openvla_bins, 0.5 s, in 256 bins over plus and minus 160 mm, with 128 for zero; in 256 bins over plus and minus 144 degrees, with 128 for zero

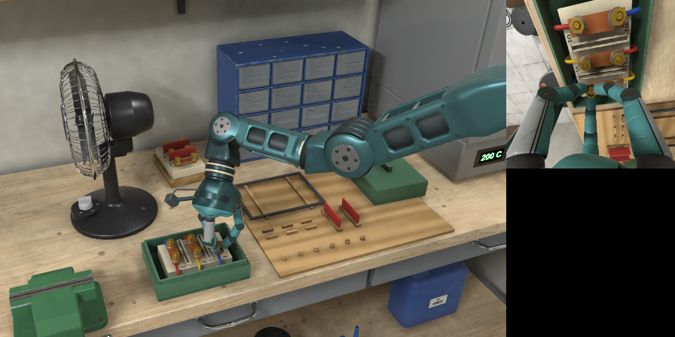R -74 156 1182, -2 85 53, 31 -49 81, 13, tips 0 -16 151, 13 7 151, -12 7 153. Base. Camera 833, 2 -85 -53

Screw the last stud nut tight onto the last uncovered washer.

128 128 128 127 173 156 0 128 127 129 131 130 130 123 131 131 128 128 128
